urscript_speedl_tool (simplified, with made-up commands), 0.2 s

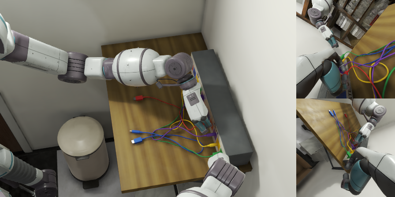R 254 1112 469, 46 88 -9, -17 19 97, 5, tips 24 40 133, 26 77 135, 9 54 93. L 202 1157 709, 43 90 -9, -20 19 96, 1, tips 24 -42 133, 27 -71 136, 9 -56 78. Base. Camera 1205, -1 81 59, 100 1 0

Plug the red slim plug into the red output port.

right: speedl(in_tool([0.000, 0.000, 0.000, 0.00, 0.00, 0.00]), a=5)
right: rq_move(245)
right: set_thumb([0.000, 0.000, 0.000])
right: set_index([0.000, 0.000, 0.000])
right: set_middle([0.000, 0.000, 0.000])
left: speedl(in_tool([-0.010, -0.001, 0.007, 0.00, 0.00, 0.00]), a=5)
left: rq_move(255)
left: set_thumb([0.000, 0.000, 0.000])
left: set_index([0.000, 0.000, 0.000])
left: set_middle([0.000, 0.000, 0.000])
set_base([0.000, 0.000, 0.00])
